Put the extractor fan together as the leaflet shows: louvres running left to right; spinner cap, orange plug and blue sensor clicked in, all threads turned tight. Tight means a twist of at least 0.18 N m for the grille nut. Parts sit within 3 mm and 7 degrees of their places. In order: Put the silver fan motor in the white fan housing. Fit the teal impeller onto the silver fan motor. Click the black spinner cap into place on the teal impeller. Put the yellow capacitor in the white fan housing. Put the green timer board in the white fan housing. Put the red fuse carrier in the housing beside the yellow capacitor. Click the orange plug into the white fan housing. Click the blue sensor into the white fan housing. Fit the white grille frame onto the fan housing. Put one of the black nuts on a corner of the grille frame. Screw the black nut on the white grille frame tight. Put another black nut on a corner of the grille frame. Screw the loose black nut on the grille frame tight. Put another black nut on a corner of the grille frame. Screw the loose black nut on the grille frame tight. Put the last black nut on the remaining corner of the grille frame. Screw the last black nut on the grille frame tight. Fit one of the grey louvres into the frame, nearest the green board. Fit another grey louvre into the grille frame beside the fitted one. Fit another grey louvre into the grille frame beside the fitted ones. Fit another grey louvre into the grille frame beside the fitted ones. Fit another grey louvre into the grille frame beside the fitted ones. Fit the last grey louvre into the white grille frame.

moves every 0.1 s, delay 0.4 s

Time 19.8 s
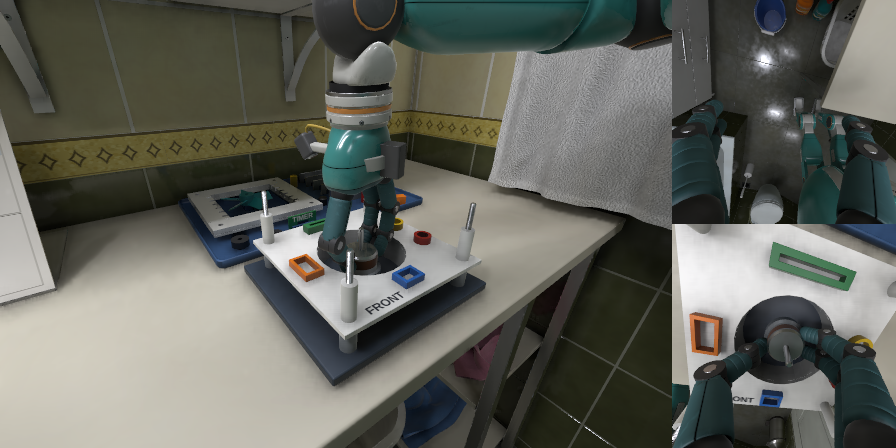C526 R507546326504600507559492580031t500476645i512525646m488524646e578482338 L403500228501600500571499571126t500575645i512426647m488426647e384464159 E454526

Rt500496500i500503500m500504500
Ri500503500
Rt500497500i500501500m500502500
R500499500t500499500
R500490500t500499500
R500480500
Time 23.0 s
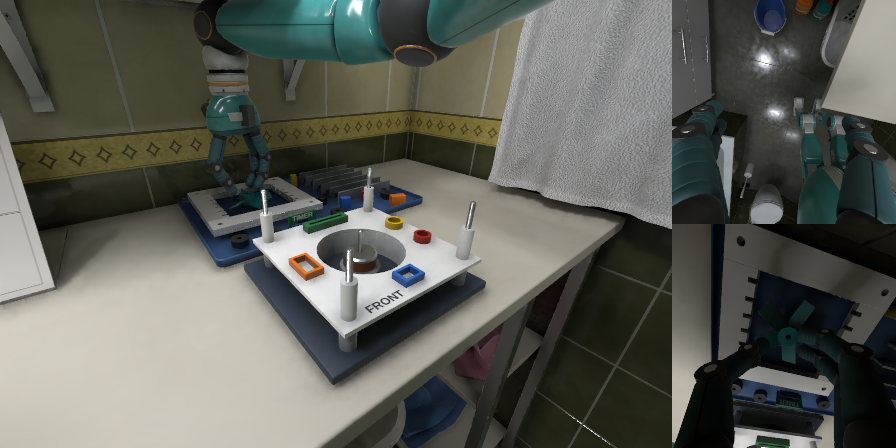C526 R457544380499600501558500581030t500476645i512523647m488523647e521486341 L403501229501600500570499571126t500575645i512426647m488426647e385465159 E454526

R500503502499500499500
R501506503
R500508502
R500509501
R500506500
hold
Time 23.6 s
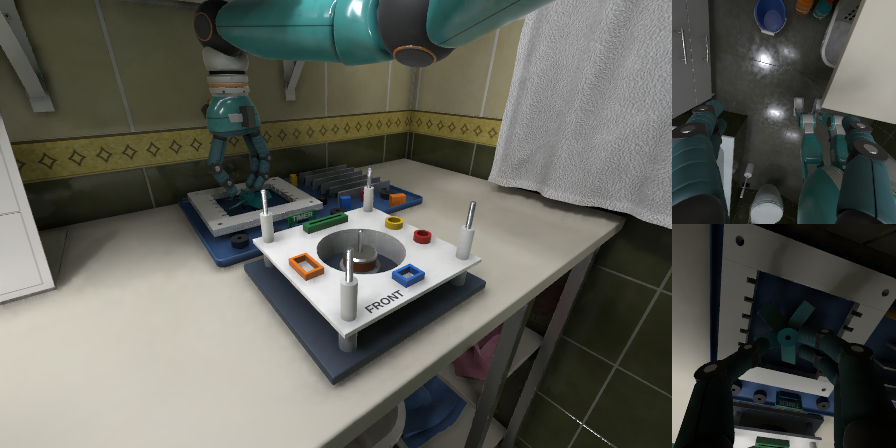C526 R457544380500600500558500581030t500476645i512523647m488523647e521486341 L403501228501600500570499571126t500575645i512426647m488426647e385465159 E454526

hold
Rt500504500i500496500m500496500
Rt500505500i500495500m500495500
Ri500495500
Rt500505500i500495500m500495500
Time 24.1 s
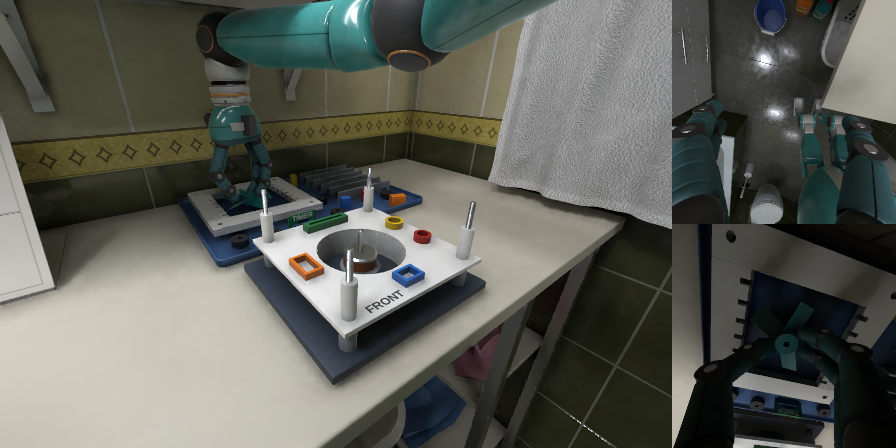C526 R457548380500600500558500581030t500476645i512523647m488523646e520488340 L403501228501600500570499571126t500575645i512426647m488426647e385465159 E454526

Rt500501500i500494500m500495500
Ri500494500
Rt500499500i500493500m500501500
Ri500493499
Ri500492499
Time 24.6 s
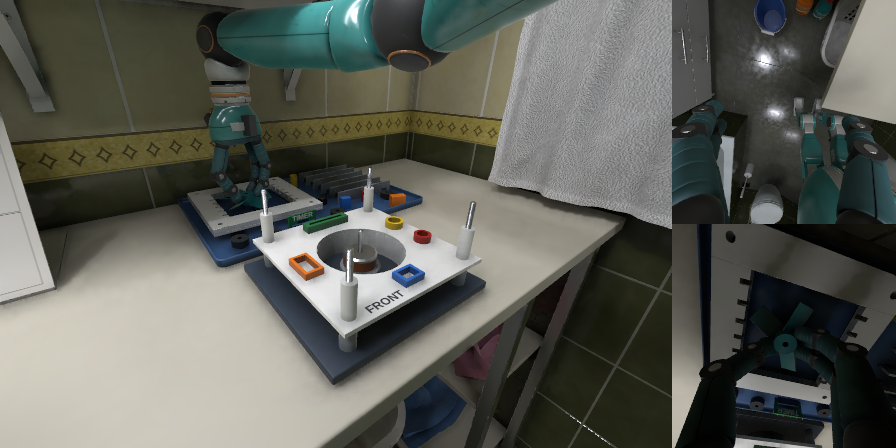C526 R457547381500600500558500581021t500481646i512519647m488518647e520488340 L403501229501600500570499571126t500575645i512426647m488426647e385465159 E454526

Ri500491499
Rt500504499i500494498m500497499
Rt500513495i500488495m500491497
Rt500520492i500483492m500485495
Rt500521491i500480491m500485495
Ri500480491m500486494
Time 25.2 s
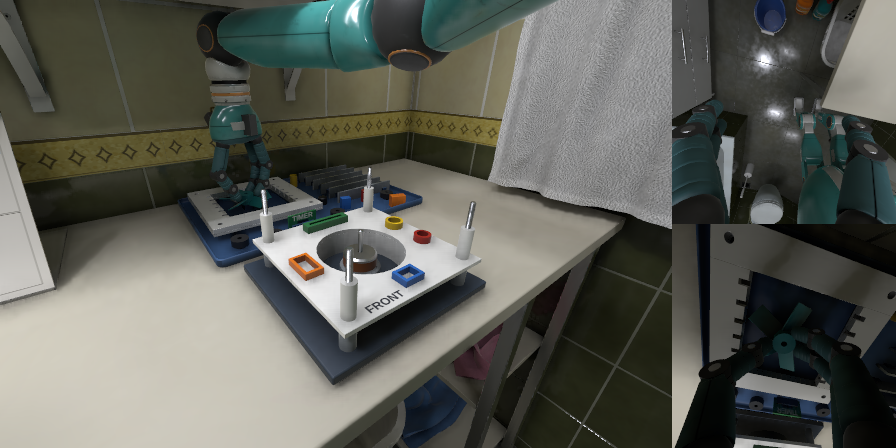C526 R457547381500600500558500581021t500479646i512516648m488518647e520487340 L403501229501600500570499571126t500575645i512426647m488426647e385465159 E454526

R499497499t500520491
R499493499
R499489499
R500488498501500501500t500514495i500485494m500490497
R503489491503500502500t500514494
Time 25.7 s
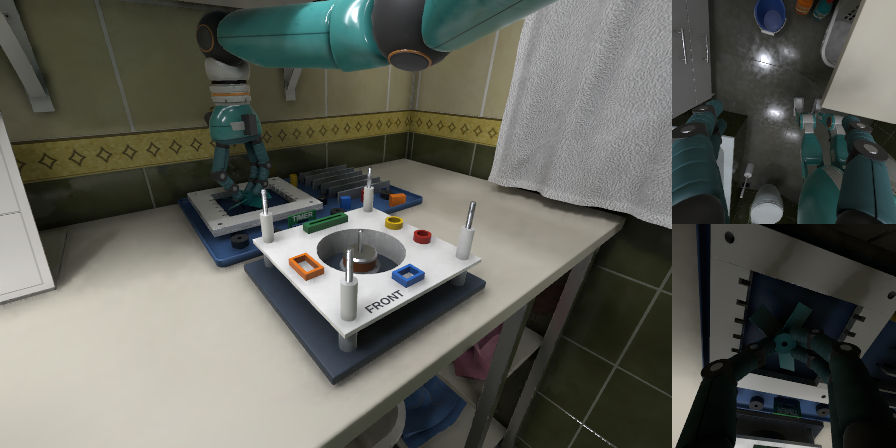C526 R457547381500600500558500581015t500482645i512514647m488514646e520487340 L403501229501600500570499571126t500575645i512426647m488426647e385465159 E454526

R508493483507500503500t500514495m500491497
R512496476510500504500
R514499470512500506500t500515494i500484494m500489496e544506505
R515500466513500506500t500518492i500483493m500488495e543503503
R516499464512500506500t500520491i500481492m500486494
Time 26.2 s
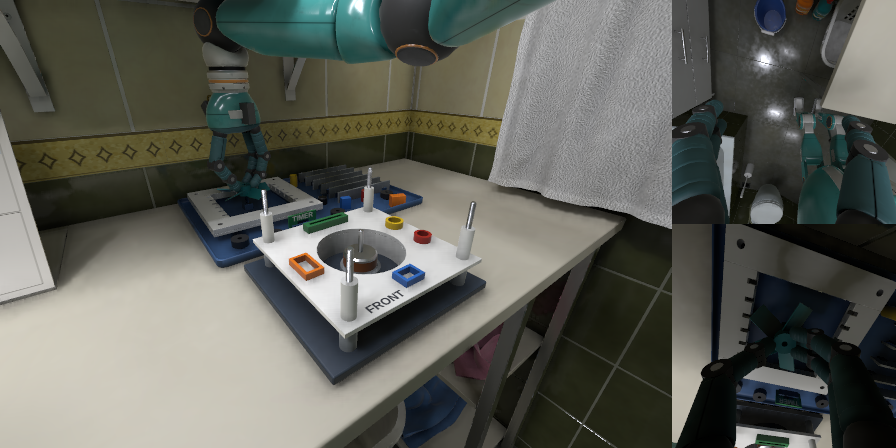C526 R459541378499600502559499581015t500482645i512514647m488514646e525486340 L403500228501600500571499571126t500575645i512426647m488426647e384464159 E454526

R518495465509500505500
R521491468506500502500t500519492i500482492m500487495
R525489472501500500500t500520491i500481492m500486494
R528486477496500498500
R530485481492500496500
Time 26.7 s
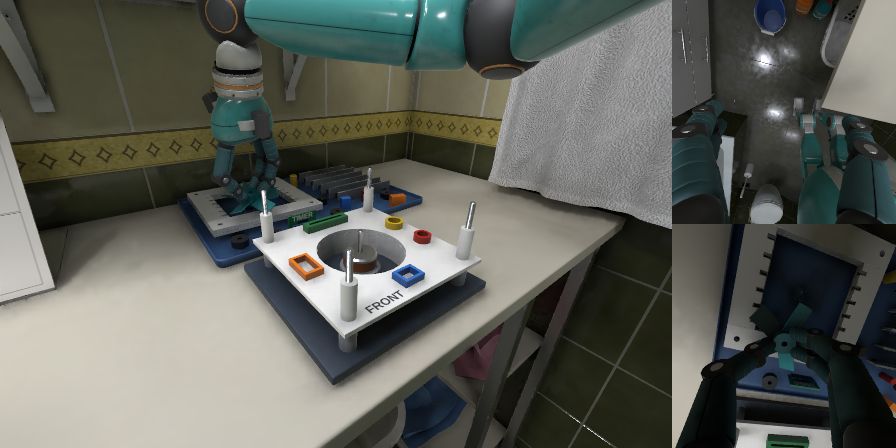C526 R465541363489596525559487579015t500482645i512514647m488514646e546490344 L403501228501600500570499571126t500575645i512426647m488426647e385465159 E454526

R531486483491500495500
R531488482490500495500e522481499
R530489480490500496500
R529491477491500496500
R527492475492500496500
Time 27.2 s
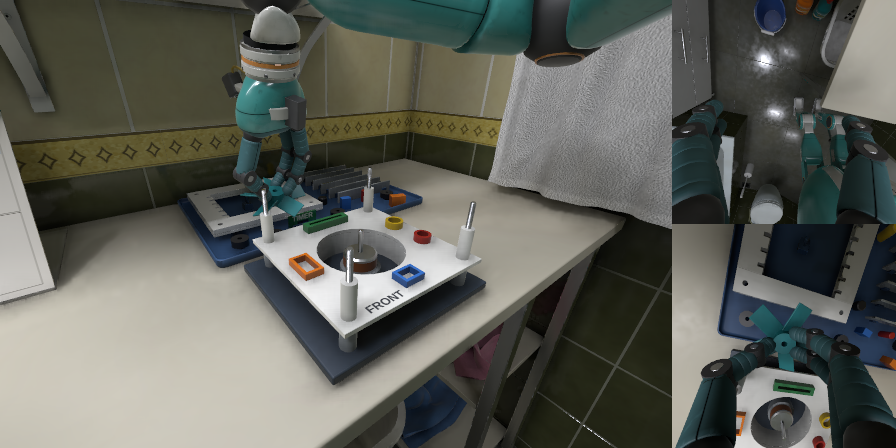C526 R479534349489596525560486579014t500482645i512514647m488514646e560486343 L403501229501600500570499571126t500575645i512426647m488426647e385465159 E454526

R526492474492500496500
R526493474493500497500
R522494478494500498500
R515495484495500498500i500482492
R508499492t500514494i500486494m500491496
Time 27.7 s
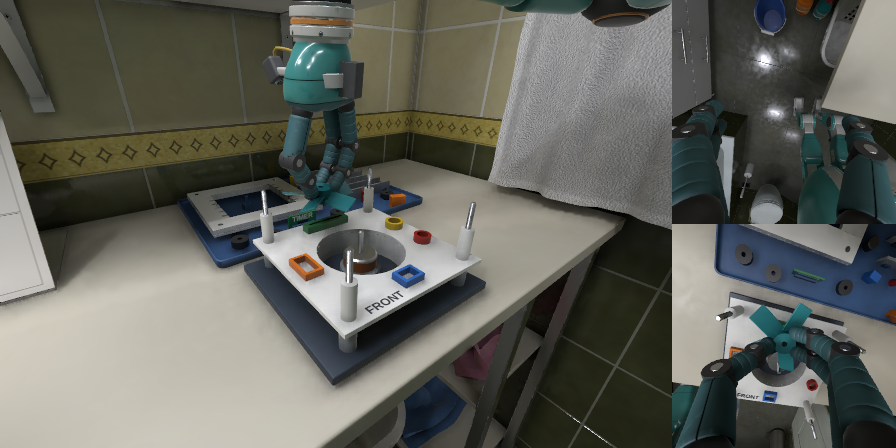C526 R495529337496599510559495581014t500482645i512514647m488514646e572477342 L403501229501600500570499571126t500575645i512426647m488426647e385465159 E454526

R503503497
R501504499
R500503500m500491497
R500502501
hold
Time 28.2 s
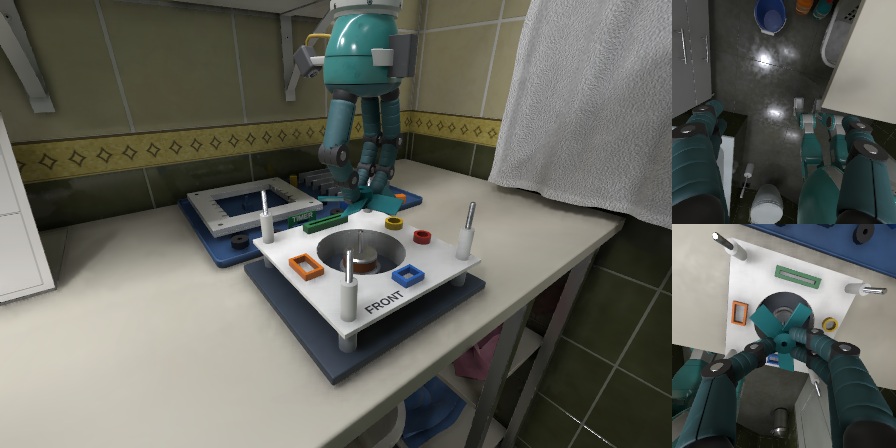C526 R506526327500600500559500581014t500482645i512514647m488514646e579470339 L403501229501600500570499571126t500575645i512426647m488426647e385465159 E454526

R500501500
hold
hold
R499507500502500499500
R499513501504500499500
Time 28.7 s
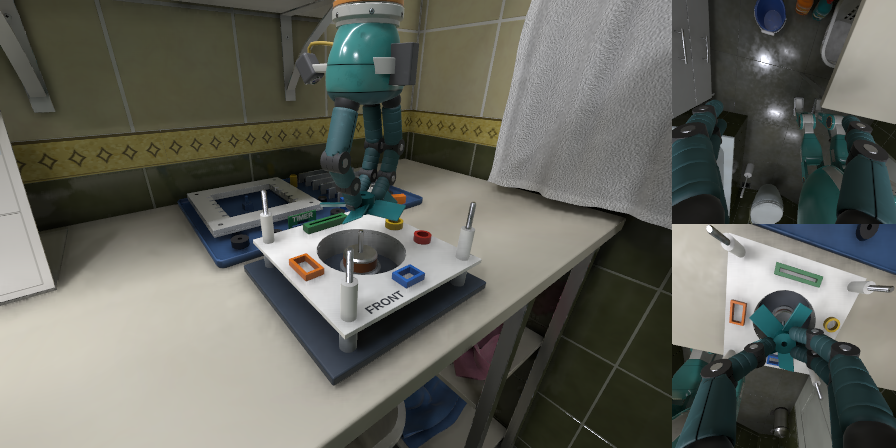C526 R507527326500600500559500580015t500482645i512514647m488514646e581469338 L403500228501600500571499571126t500575645i512426647m488426647e384464159 E454526

R499513500503500499500
R500510500
R500509500
R500508500
hold
R500501500
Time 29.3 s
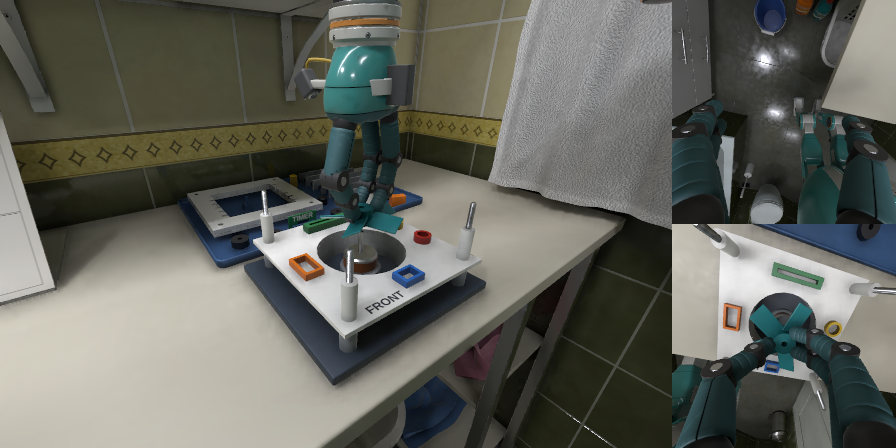C526 R507531326502600504559496580015t500482645i512514647m488514646e579472338 L403500228501600500571499571126t500575645i512426647m488426647e384464159 E454526

hold
hold
R500504500
R500509500
R500511500
R500510500
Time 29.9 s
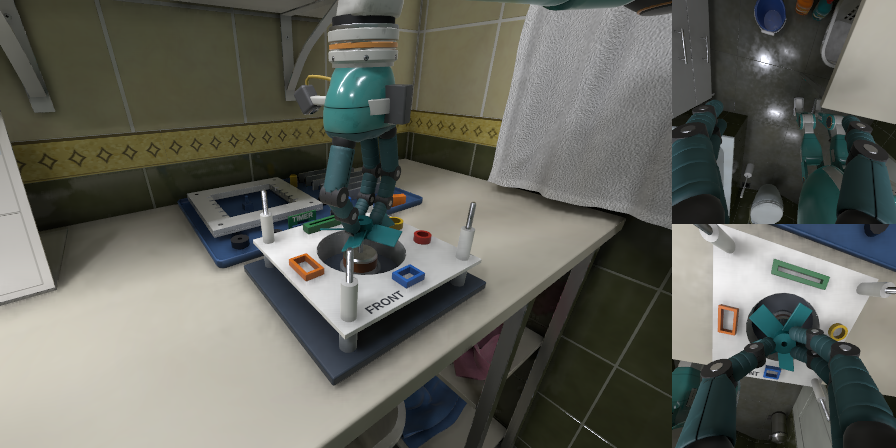C526 R506534326502600504559496580015t500482645i512514647m488514646e579474338 L403500228501600500571499571126t500575645i512426647m488426647e384464159 E454526

R500509500
R500506500t500511496i500490496m500493497
R500503500t500504499i500496499m500497499
Rt500499500i500501500m500501500
Rt500498500i500502500m500502500
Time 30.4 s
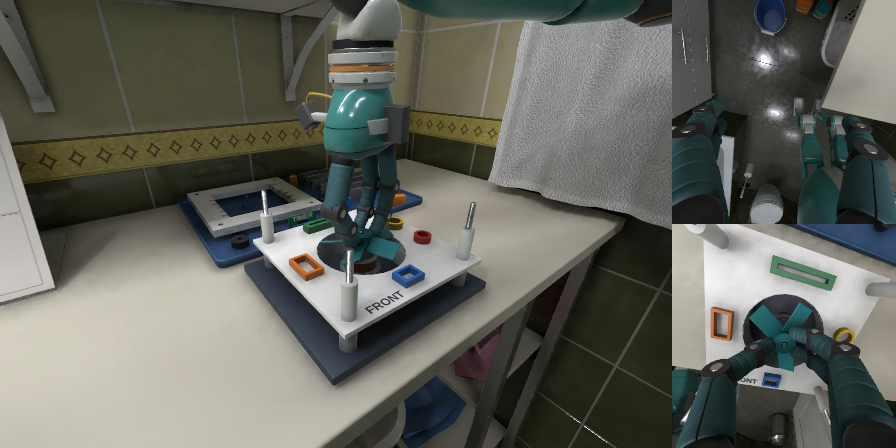C526 R506539326502600504559496580015t500482645i512514647m488514646e579477338 L403500228501600500571499571126t500575645i512426647m488426647e384464159 E454526

Rt500497500i500503500m500503500
Rt500496500i500504500m500504500
Rt500495500i500509499m500506500
Rt500497500i500506499
Rt500499500m500503501
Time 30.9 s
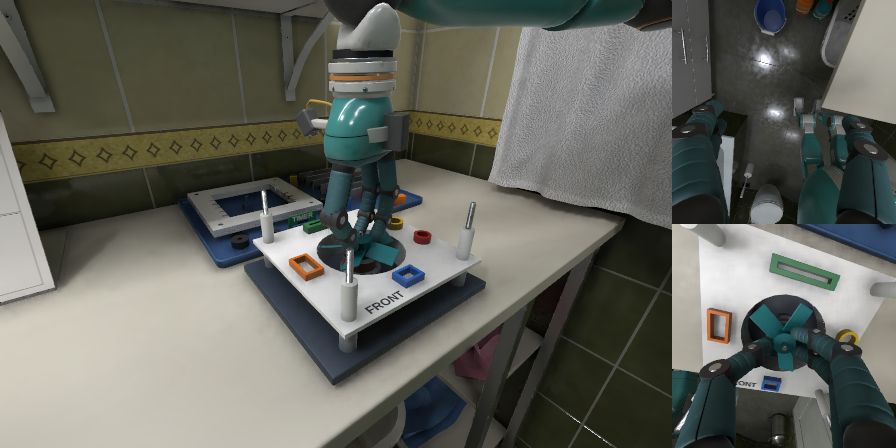C526 R506541327502600504559496581019t500480645i512516648m488516646e578479339 L403501229501600500570499571126t500575645i512426647m488426647e385465159 E454526

Rt500501500
R500499500
R500496500i500499500
R500491500
R500485500
R499481503500498500500t500504500i500496500m500497500
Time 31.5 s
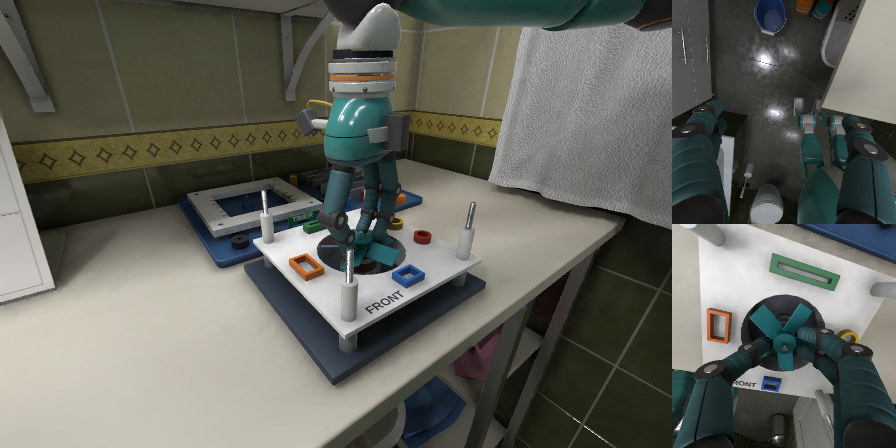C526 R506540326502600504559496580030t500476646i512523647m488522647e579478338 L403500228501600500571499571126t500575645i512426647m488426647e384464159 E454526

R494486514501492500500t500505499i500496499m500496499
R489494527502485500500t500503500i500497500m500497500
R486501539503478500500t500505499i500496499m500495499
R484505546505474501500t500500501i500500501m500500501
R488510548506473501500t500499500m500501500
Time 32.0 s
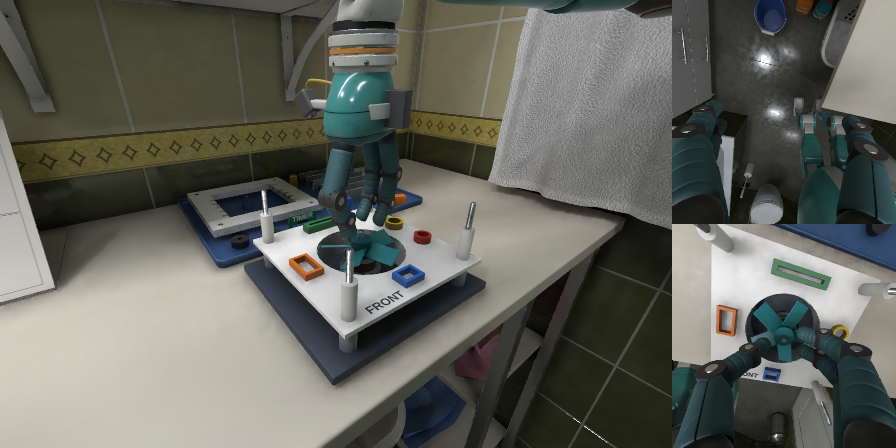C526 R506534327501600504558496581028t500477646i512522647m488522647e579474338 L403500228501600500571499571126t500575645i512426647m488426647e384464159 E454526

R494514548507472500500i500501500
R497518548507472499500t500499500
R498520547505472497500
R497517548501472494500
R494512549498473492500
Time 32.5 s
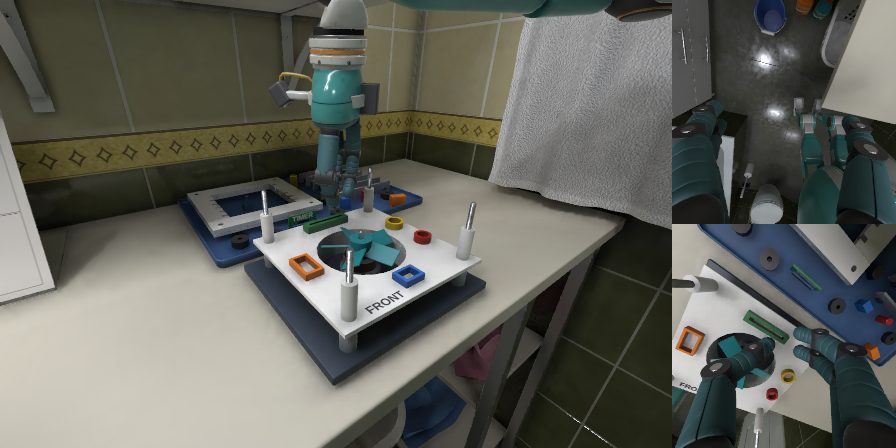C526 R499535348498599511522490597020t500481645i512519647m488518647e576476339 L403500228501600500571499571126t500575645i512426647m488426647e384464159 E454526

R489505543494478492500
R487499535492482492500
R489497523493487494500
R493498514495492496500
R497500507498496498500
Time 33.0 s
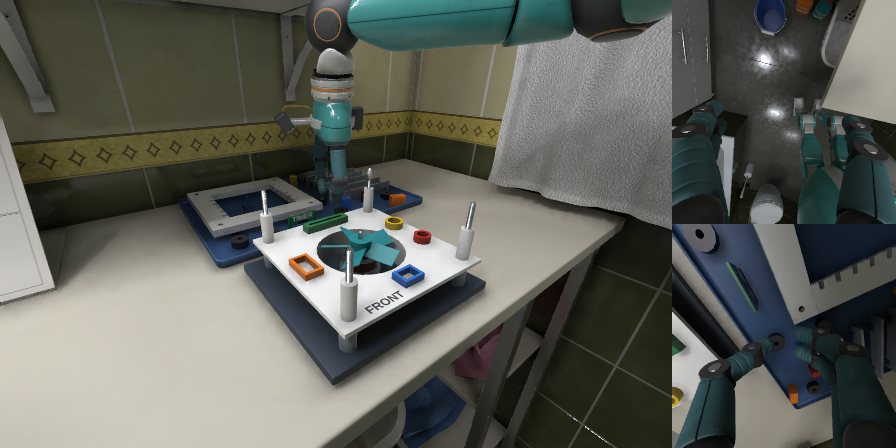C526 R496544375498599514470486594022t500480645i512519646m488519646e568481342 L403501229501600500570499571126t500575645i512426647m488426647e385465159 E454526

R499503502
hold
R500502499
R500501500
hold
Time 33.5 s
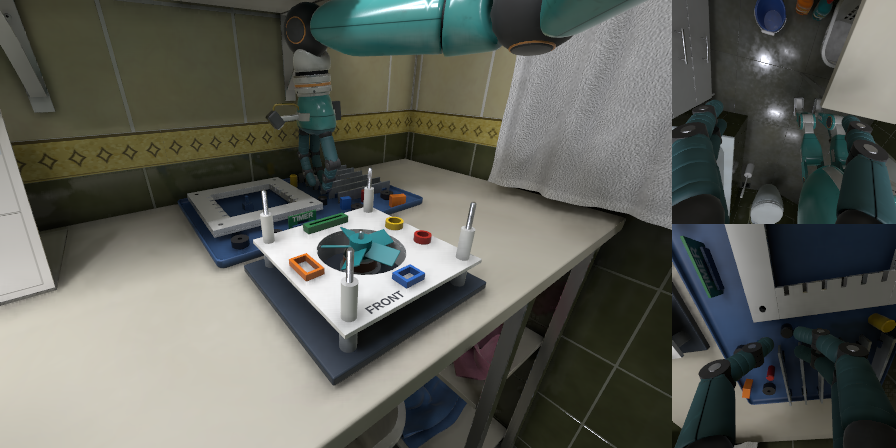C526 R493543386506600503450501587022t500480645i512519646m488519646e553483344 L403500228501600500571499571126t500575645i512426647m488426647e384464159 E454526

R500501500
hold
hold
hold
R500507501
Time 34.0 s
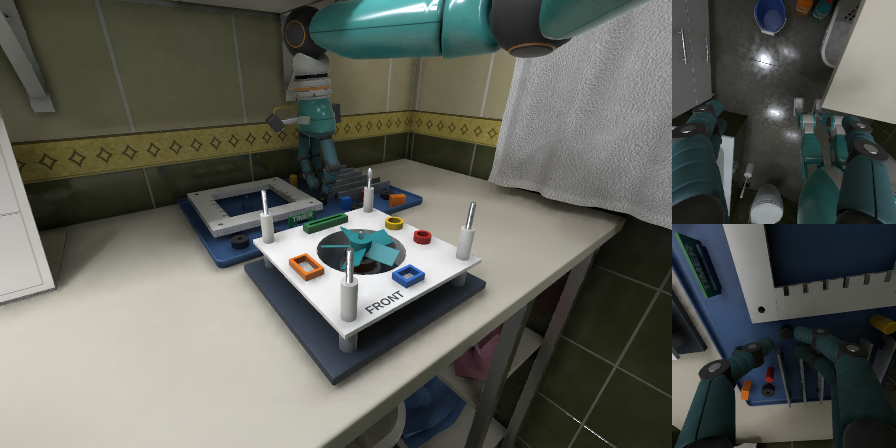C526 R493544385506600503450500587022t500480645i512519646m488519646e553483343 L403500228501600500571499571126t500575645i512426647m488426647e384464159 E454526

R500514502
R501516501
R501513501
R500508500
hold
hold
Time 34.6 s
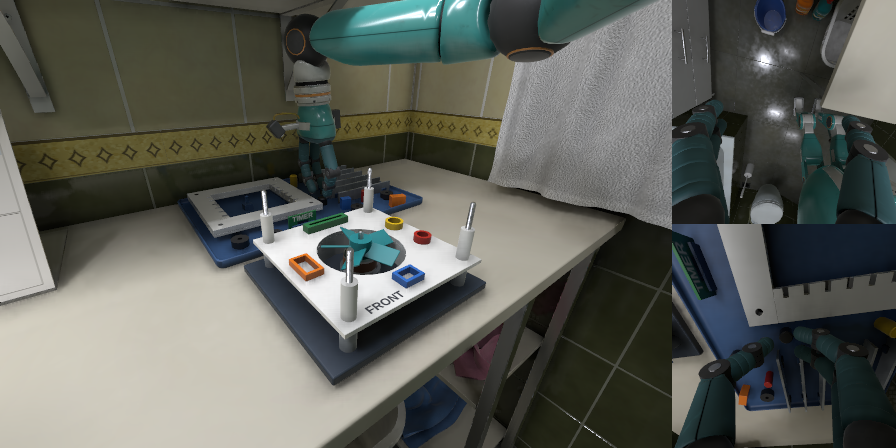C526 R491548387506600503450500586022t500480645i512519646m488519646e551486344 L403501229501600500570499571126t500575645i512426647m488426647e385465159 E454526

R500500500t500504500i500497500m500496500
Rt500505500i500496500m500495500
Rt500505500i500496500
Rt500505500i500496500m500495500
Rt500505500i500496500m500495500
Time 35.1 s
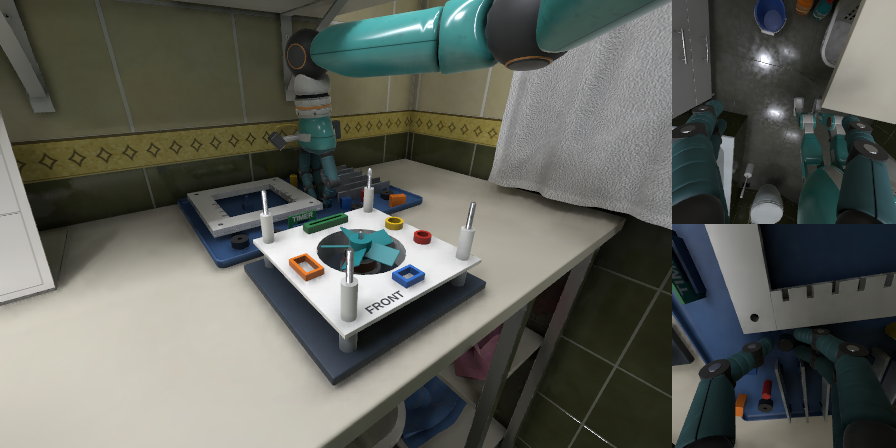C526 R493551386506600503450500587022t500480645i512519646m488519646e552486343 L403500228501600500571499571126t500575645i512426647m488426647e384464159 E454526

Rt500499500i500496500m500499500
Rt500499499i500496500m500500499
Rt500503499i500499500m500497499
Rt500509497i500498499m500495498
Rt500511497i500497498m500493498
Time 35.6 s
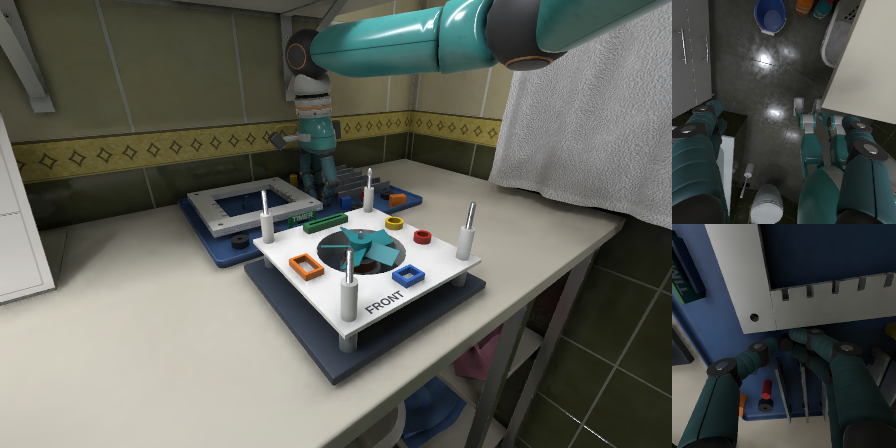C526 R493551386506600503450500587010t500486646i512513646m488514647e552486343 L403500228501600500571499571126t500575645i512426647m488426647e384464159 E454526

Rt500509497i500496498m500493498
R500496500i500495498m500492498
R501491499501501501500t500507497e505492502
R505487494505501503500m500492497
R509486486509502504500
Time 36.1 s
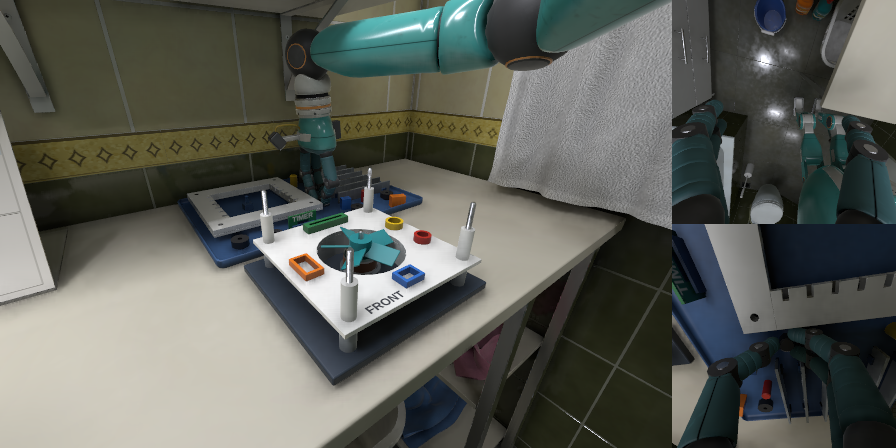C526 R493551386506600503450500587008t500488645i512512646m488514647e552486343 L403500228501600500571499571126t500575645i512426647m488426647e384464159 E454526

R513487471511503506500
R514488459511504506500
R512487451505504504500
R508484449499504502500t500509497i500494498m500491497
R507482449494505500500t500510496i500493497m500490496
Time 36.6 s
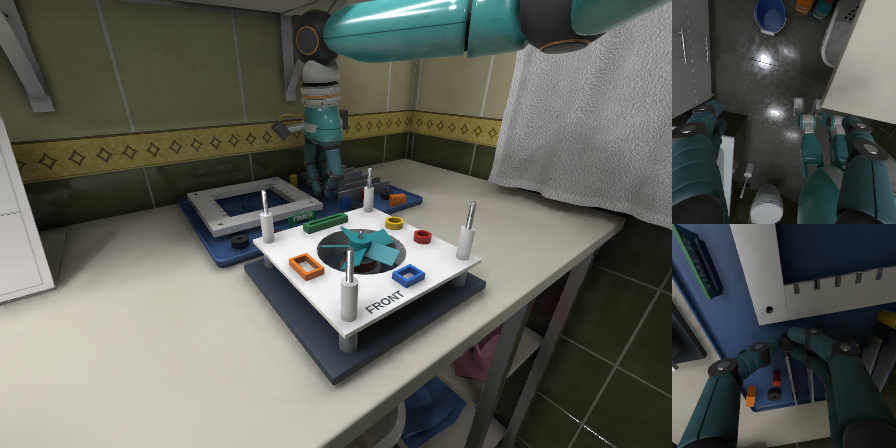C526 R495545382502599513453489587008t500488645i512512646m488514647e560482343 L403500228501600500571499571126t500575645i512426647m488426647e384464159 E454526

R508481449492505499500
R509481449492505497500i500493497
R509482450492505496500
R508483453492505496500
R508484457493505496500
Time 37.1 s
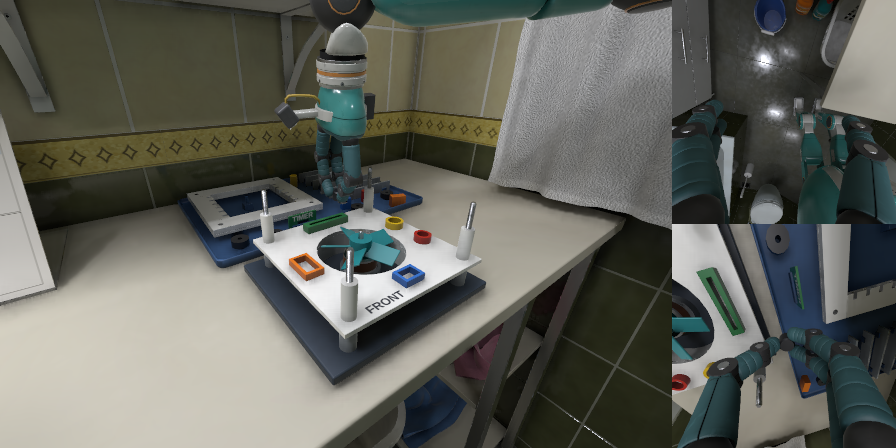C526 R501537355498599516461484591008t500488645i512512646m488513647e576474339 L403500228501600500571499571126t500575645i512426647m488426647e384464159 E454526

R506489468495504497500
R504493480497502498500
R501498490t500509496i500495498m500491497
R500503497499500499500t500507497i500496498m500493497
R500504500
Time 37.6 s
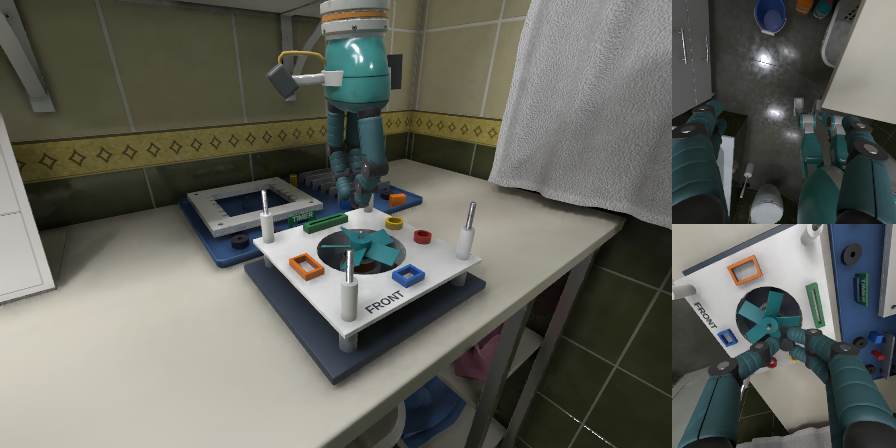C526 R506528329505600504469498595008t500488645i512511646m488513647e577469339 L403500228501600500571499571126t500575645i512426647m488426647e384464159 E454526

R500503500
Ri500496499
hold
hold
R499508499503500501500
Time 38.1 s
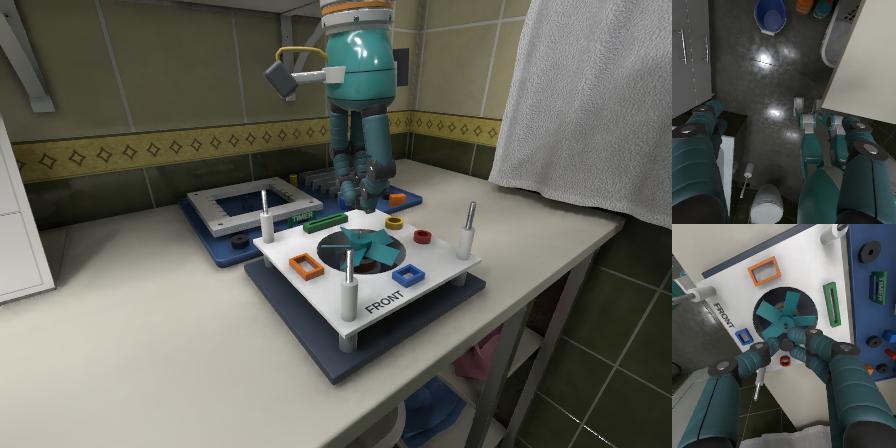C526 R507528326507600502470500595008t500488645i512512646m488514647e577470339 L403500228501600500571499571126t500575645i512426647m488426647e384464159 E454526

R498515499505500502500
R499515499504500502500
R500511500
R500509500e500501500
R500507500
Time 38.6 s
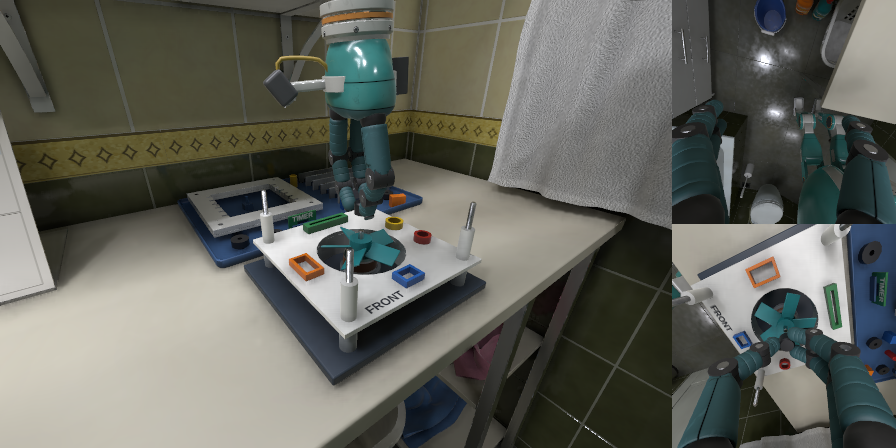C526 R507530325506600505470497595008t500488645i512512646m488514647e576471339 L403500228501600500571499571126t500575645i512426647m488426647e384464159 E454526

R500504500
hold
R500500500
hold
R500500500t500509496i500494497m500491497
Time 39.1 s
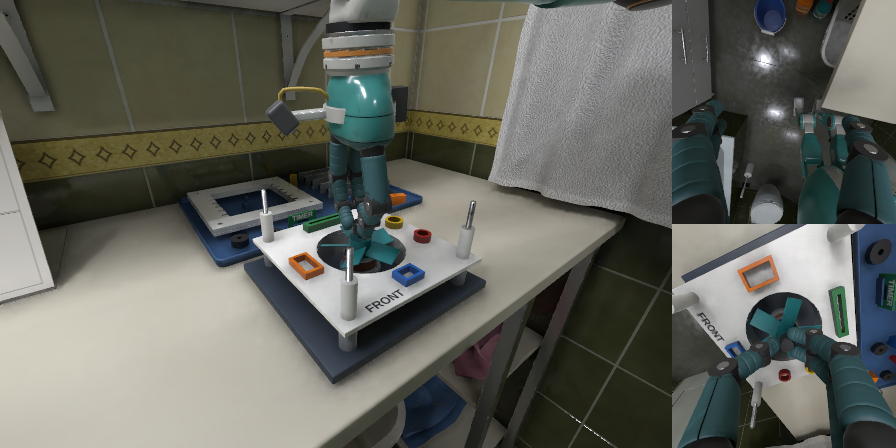C526 R506537326504600507469494595008t500488645i512512646m488514647e575474341 L403501229501600500570499571126t500575645i512426647m488426647e385465159 E454526

R500502500t500515493i500489495m500486495
R500505500t500519491i500486494m500483493
R500506500
R500505500
R500507500t500521489i500486494m500481492
R500508500t500523487i500484492m500479490
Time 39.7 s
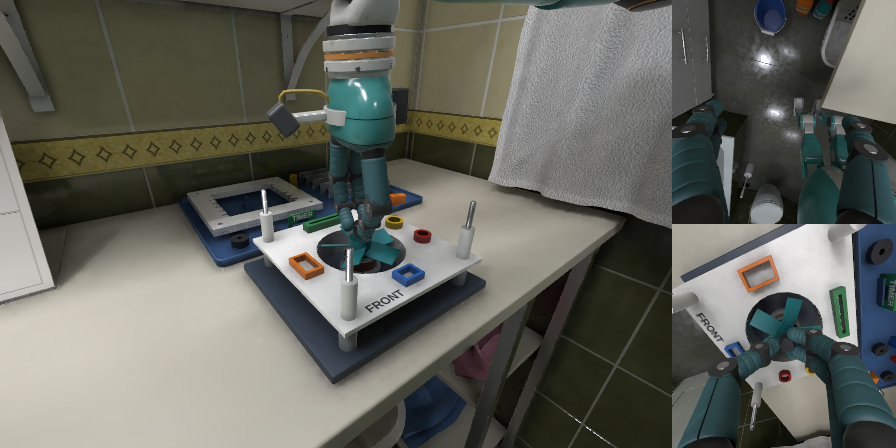C526 R506537326504600507469494595007t500488645i512511646m488513647e576474341 L403501229501600500570499571126t500575645i512426647m488426647e385465159 E454526

R500508500t500525485i500482491m500477489
R500509501t500525486i500483492
hold
Rt500525486
hold
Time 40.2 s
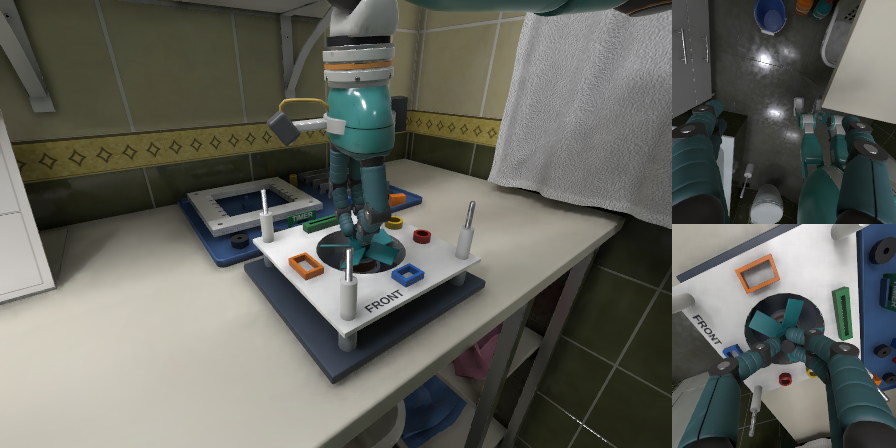C526 R506539326504600508469494595005t500489644i512510645m488513646e575475341 L403501229501600500570499571126t500575645i512426647m488426647e384465159 E454526

hold
R500503500
R500499500
R500497501
R500496501
Rt500520490i500486494m500481492
Rt500517492i500488495m500483493
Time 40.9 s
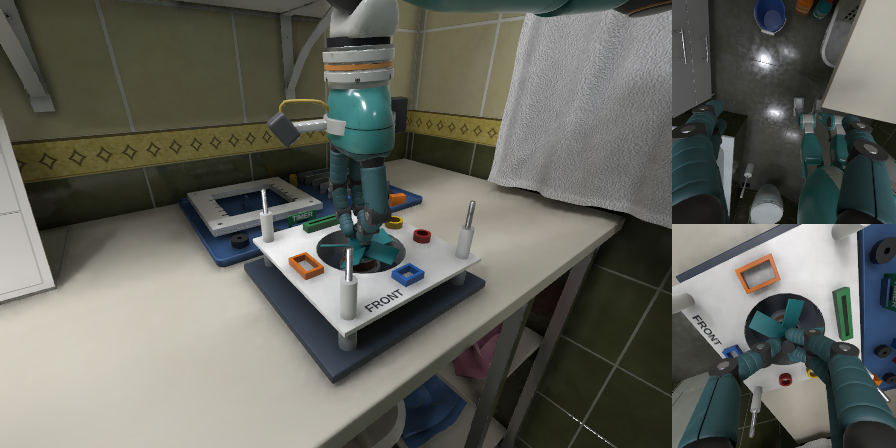C526 R506539326504600508469494595004t500490644i512510645m488513646e575476341 L403501229501600500570499571126t500575645i512426647m488426647e384465159 E454526

hold
hold
R500497500
R500496500
R500495500
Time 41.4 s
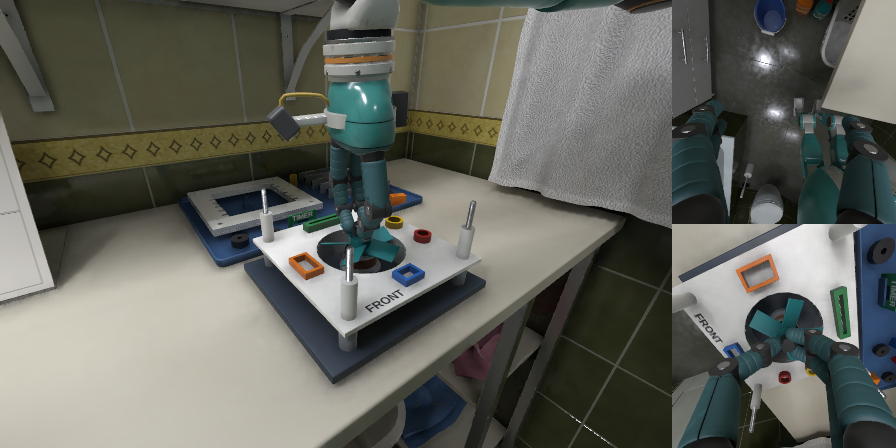C526 R506537326504600507469494595005t500489644i512510645m488513647e576475341 L403501229501600500570499571126t500575645i512426647m488426647e385465159 E454526

R500496500
hold
hold
hold
R500501500
R500503500
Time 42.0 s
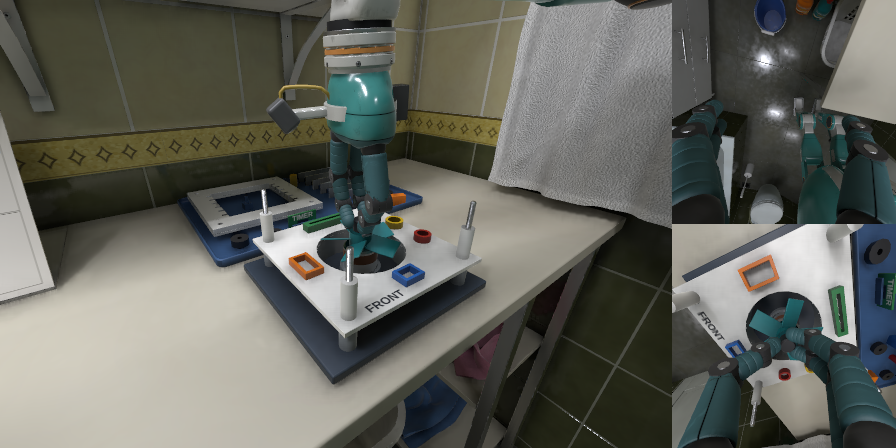C526 R506536326504600507469495595005t500489645i512510645m488513647e576474341 L403501229501600500570499571126t500575645i512426647m488426647e385465159 E454526

R500504500
R500504500
R500503499
hold
hold
hold
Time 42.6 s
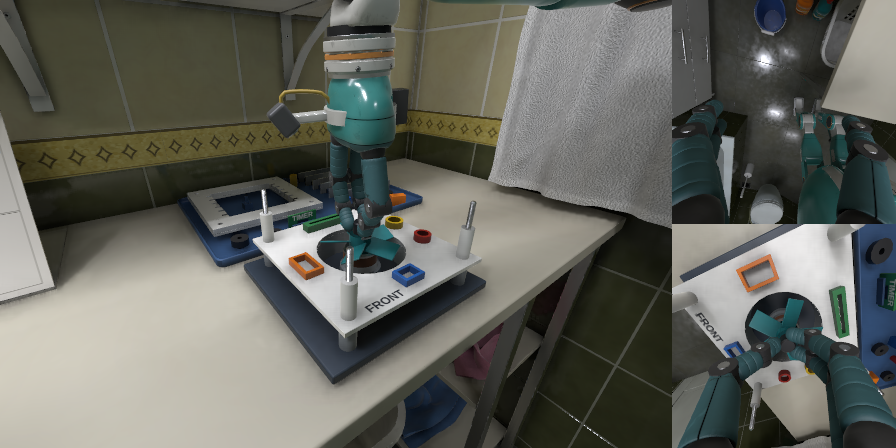C526 R506537326504600507469494595005t500489645i512510645m488513647e576474341 L403501229501600500570499571126t500575645i512426647m488426647e385465159 E454526

R500501500
R500503500t500514494i500490496m500487495
Rt500505498i500497499m500496499
Rt500499500i500501500m500501500
Rt500498500i500502500m500502500
Rt500497500i500503500m500503500
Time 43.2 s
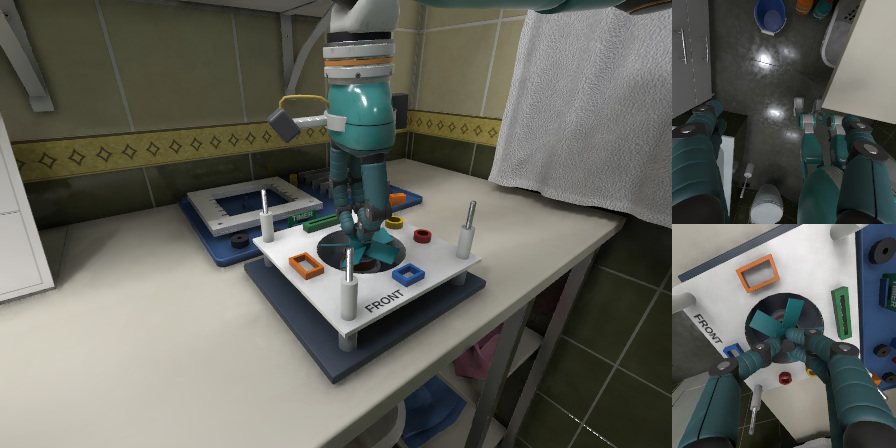C526 R506538326504600507469494595006t500489645i512510645m488513647e576475341 L403501229501600500570499571126t500575645i512426647m488426647e385465159 E454526

Rt500497500i500504500m500503500
R500501500i500504500m500503499
Ri500503500
Rt500498500m500501500
Rt500498500i500501501
R500498500t500497500i500501501m500499500
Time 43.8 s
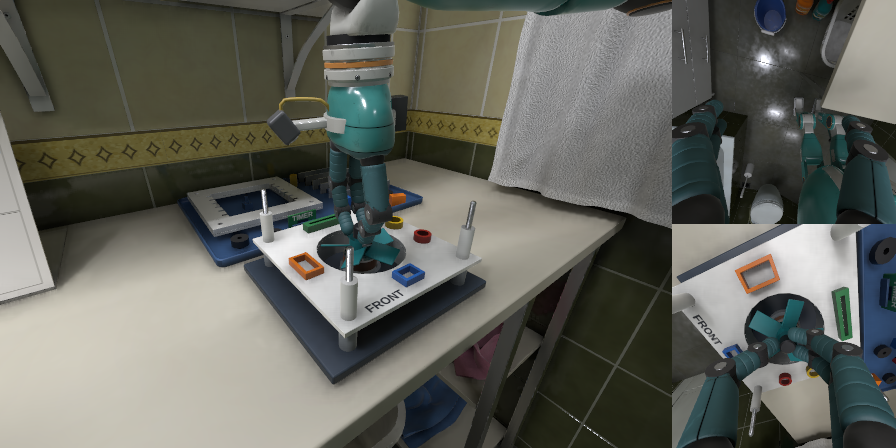C526 R506538326504600507469494595013t500485645i512513645m488517647e576475341 L403501229501600500570499571126t500575645i512426647m488426647e385465159 E454526

R500491500i500502501m500499500
R499483502
R495483513500498501500
R491488526500496502500
R489496534501495502500
R489502534504495502500
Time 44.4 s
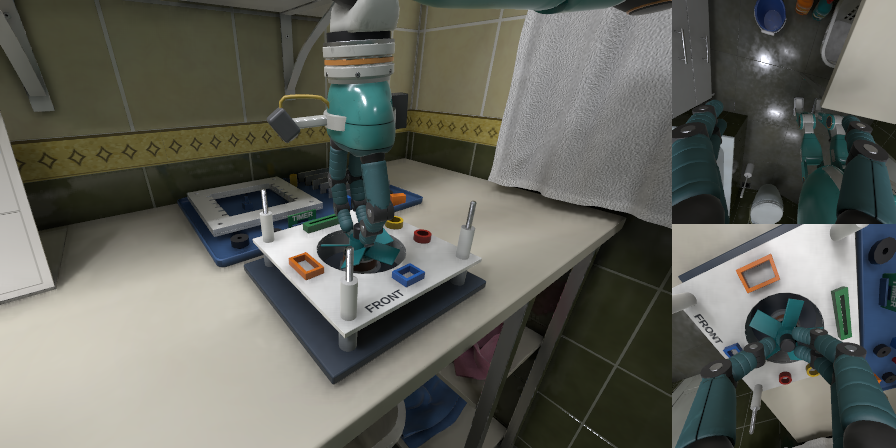C526 R506537326504600507469494595019t500482645i512517646m488518647e576475341 L403501229501600500570499571126t500575645i512426647m488426647e385465159 E454526

R491504525505496501500
R494503516504497501500
R497501508
hold
R500500500501500500500
